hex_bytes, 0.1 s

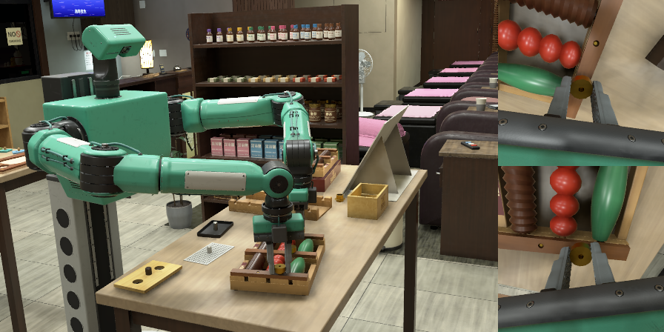R 44 545 1225, 0 100 1, 100 0 3, 26. L 112 545 1466, 0 100 0, 13 0 99, 26. Base. Camera 608, -1 24 97, 100 5 0

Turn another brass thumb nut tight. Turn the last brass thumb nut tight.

8088098018147F1A8BFFD7FF7FA801803801A86FFD800800800
